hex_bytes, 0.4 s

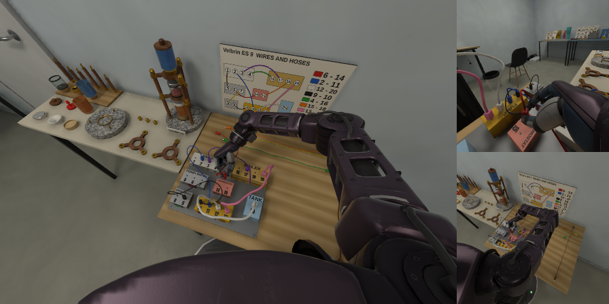R -15 537 255, 4 71 -71, -100 0 -5, 2, tips 15 28 104, 19 46 106, 6 37 53, -8 35 47, -18 35 43. Base. Head -5 57. Camera 646, 0 84 54, 100 0 0

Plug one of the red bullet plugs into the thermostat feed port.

7A98128788188187F7FFF800800800800800800800800800800800800800800800800800800800800
